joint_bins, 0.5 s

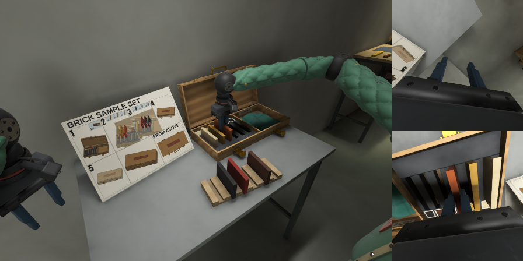R joints 104 41 -99 106 -80 87 -108, 750 -132 81, 0 0 -100, 13 99 0, 14. L joints 89 75 -64 108 97 -114 62, 651 532 213, 0 0 -100, -46 89 0, 48. Torso joints 460. Camera 242 434 577, 65 -52 -56, -65 -76 -5

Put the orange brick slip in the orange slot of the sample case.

129 128 124 128 127 124 128 0 128 128 128 128 128 127 128 111 127
